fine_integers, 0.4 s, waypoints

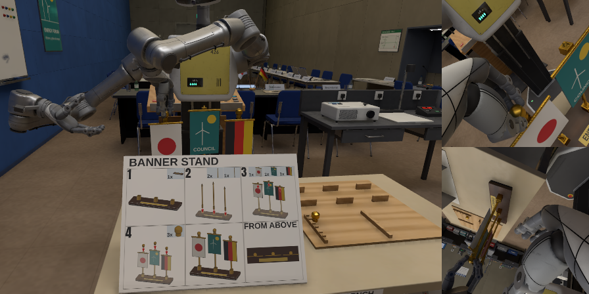R 407 -428 293, 23 91 33, -10 36 -93, 104, tips 9 -10 133, 25 112 135, 7 113 135, -11 113 131. L 495 -175 313, -1 -1 -100, 96 -28 -1, 16, tips 16 -34 134, 25 -66 135, 6 -67 135, -11 -61 131. Base. Camera 1476 -156 509, -94 16 -31, 16 99 2
40691,-42819,29253,-12012,2661,-480,10370,876,-996,13308,2488,11226,13492,650,11270,13534,-1136,11310,13134,49518,-17485,31290,25090,18895,-184,1607,1594,-3433,13355,2548,-6580,13497,604,-6741,13547,-1104,-6105,13148,0,0,0

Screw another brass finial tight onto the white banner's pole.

40691,-42755,29277,-12013,2662,-481,10370,877,-993,13308,2491,11222,13493,655,11266,13535,-1140,11305,13136,49529,-17464,31221,26807,16511,30,1669,1581,-3368,13280,2464,-6680,13510,605,-6851,13570,-1104,-6204,13148,4,-20,-1
